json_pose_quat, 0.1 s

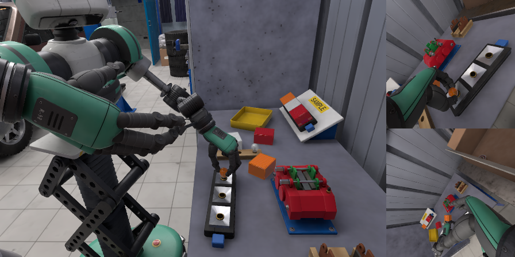R 459 -314 408, 15 98 -14, 78 -20 -60, 96, tips 15 -12 123, 21 106 124, 4 106 125, -13 107 122, -28 104 102. L 485 5 56, 0 1 -100, -99 15 0, 17, tips 15 -30 124, 23 -62 125, 6 -62 125, -10 -43 56, -22 -41 51. Base. Camera 634 -587 513, -33 83 -45, 94 34 -8
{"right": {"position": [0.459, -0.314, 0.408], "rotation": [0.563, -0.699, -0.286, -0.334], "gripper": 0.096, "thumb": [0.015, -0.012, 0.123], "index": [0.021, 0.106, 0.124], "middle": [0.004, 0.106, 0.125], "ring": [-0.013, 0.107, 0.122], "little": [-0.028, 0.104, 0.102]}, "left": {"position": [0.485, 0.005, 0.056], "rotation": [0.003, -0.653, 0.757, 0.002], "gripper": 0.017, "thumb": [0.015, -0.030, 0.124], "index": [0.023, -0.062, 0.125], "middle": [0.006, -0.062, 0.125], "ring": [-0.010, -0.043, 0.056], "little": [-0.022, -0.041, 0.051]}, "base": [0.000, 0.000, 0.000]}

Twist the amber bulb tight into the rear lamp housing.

{"left": {"position": [0.483, 0.006, 0.052], "rotation": [0.003, -0.466, 0.885, 0.001], "gripper": 0.003, "thumb": [0.016, -0.053, 0.116], "index": [0.021, -0.051, 0.121], "middle": [0.006, -0.050, 0.119], "ring": [-0.011, -0.042, 0.056], "little": [-0.021, -0.041, 0.051]}}
